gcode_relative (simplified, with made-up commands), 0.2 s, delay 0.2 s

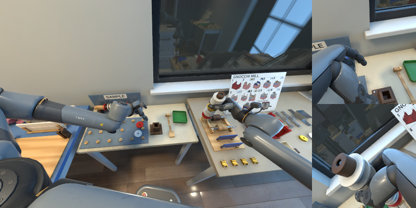R 555 -229 307, 32 89 -34, 92 -37 -13, 6, tips 14 22 122, 23 44 122, 6 45 63, -14 42 57. L 511 137 208, 13 -48 -87, -93 -37 7, 49, tips 17 -1 123, 28 -91 125, 6 -44 75, -13 -40 67. Head 8 47. Camera 129 11 715, 67 10 -73, 15 -99 0

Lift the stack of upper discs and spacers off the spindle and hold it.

T1 G91 G1 X0.0 Y0.0 Z0.0 A0.0 B0.0 C0.0 S0.0
T2 G91 G1 X0.0 Y0.0 Z0.0 A0.0 B0.0 C0.0 S49.7
